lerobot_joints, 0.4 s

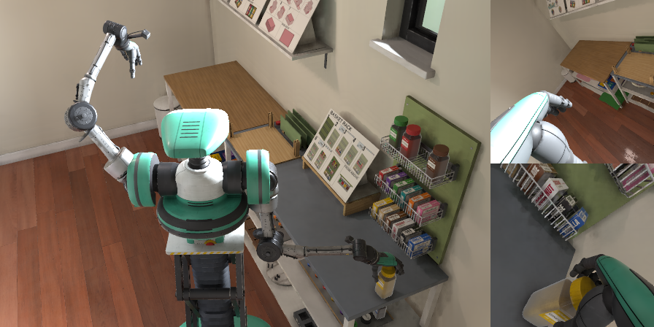R joints -11 -2 101 100 30 -57 -41, -75 -693 107, -13 -21 -97, 43 -89 14, 74, tips 15 2 124, 22 91 125, 4 91 126, -13 91 122, -28 93 108. L joints -6 141 47 75 126 -92 23, 393 268 793, 0 0 -100, -100 0 0, 96, tips 15 12 123, 21 -106 124, 4 -106 125, -13 -107 122, -28 -104 102. Torso joints 436. Base. Camera -1250 -210 1543, 80 3 -60, 1 -100 -4
{"right_j1.pos": -11.4, "right_j2.pos": -1.8, "right_j3.pos": 100.5, "right_j4.pos": 99.9, "right_j5.pos": 29.8, "right_j6.pos": -57.0, "right_j7.pos": -41.4, "right_grip.pos": 77, "right_thumb_x.pos": 14.9, "right_thumb_y.pos": 2.1, "right_thumb_z.pos": 124.5, "right_index_x.pos": 21.6, "right_index_y.pos": 91.2, "right_index_z.pos": 125.4, "right_middle_x.pos": 4.3, "right_middle_y.pos": 90.9, "right_middle_z.pos": 125.6, "right_ring_x.pos": -13.0, "right_ring_y.pos": 91.0, "right_ring_z.pos": 122.0, "right_little_x.pos": -27.8, "right_little_y.pos": 93.1, "right_little_z.pos": 107.8, "left_j1.pos": -5.9, "left_j2.pos": 141.4, "left_j3.pos": 47.1, "left_j4.pos": 74.5, "left_j5.pos": 125.8, "left_j6.pos": -91.7, "left_j7.pos": 22.7, "left_grip.pos": 100, "left_thumb_x.pos": 15.0, "left_thumb_y.pos": 12.0, "left_thumb_z.pos": 123.1, "left_index_x.pos": 21.1, "left_index_y.pos": -105.7, "left_index_z.pos": 124.2, "left_middle_x.pos": 4.0, "left_middle_y.pos": -106.2, "left_middle_z.pos": 125.3, "left_ring_x.pos": -12.6, "left_ring_y.pos": -106.9, "left_ring_z.pos": 121.5, "left_little_x.pos": -28.2, "left_little_y.pos": -104.4, "left_little_z.pos": 102.2, "t1.pos": 435.8, "forward.pos": 0.0, "left.pos": 0.0, "turn_left.pos": 0.0}

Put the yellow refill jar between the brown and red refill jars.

{"right_j1.pos": -11.3, "right_j2.pos": -1.9, "right_j3.pos": 100.4, "right_j4.pos": 99.3, "right_j5.pos": 29.8, "right_j6.pos": -56.2, "right_j7.pos": -41.7, "right_grip.pos": 70, "right_thumb_x.pos": 14.9, "right_thumb_y.pos": 7.1, "right_thumb_z.pos": 124.4, "right_index_x.pos": 20.6, "right_index_y.pos": 86.2, "right_index_z.pos": 125.4, "right_middle_x.pos": 4.3, "right_middle_y.pos": 85.9, "right_middle_z.pos": 125.6, "right_ring_x.pos": -12.0, "right_ring_y.pos": 86.9, "right_ring_z.pos": 122.0, "right_little_x.pos": -27.8, "right_little_y.pos": 88.1, "right_little_z.pos": 108.8, "left_j1.pos": -5.9, "left_j2.pos": 141.4, "left_j3.pos": 47.1, "left_j4.pos": 74.5, "left_j5.pos": 125.8, "left_j6.pos": -91.7, "left_j7.pos": 22.7, "left_grip.pos": 100, "left_thumb_x.pos": 15.0, "left_thumb_y.pos": 12.0, "left_thumb_z.pos": 123.1, "left_index_x.pos": 21.1, "left_index_y.pos": -105.7, "left_index_z.pos": 124.2, "left_middle_x.pos": 4.0, "left_middle_y.pos": -106.2, "left_middle_z.pos": 125.3, "left_ring_x.pos": -12.6, "left_ring_y.pos": -106.9, "left_ring_z.pos": 121.5, "left_little_x.pos": -28.2, "left_little_y.pos": -104.4, "left_little_z.pos": 102.2, "t1.pos": 435.8, "forward.pos": 0.1, "left.pos": -0.1, "turn_left.pos": 0.0}
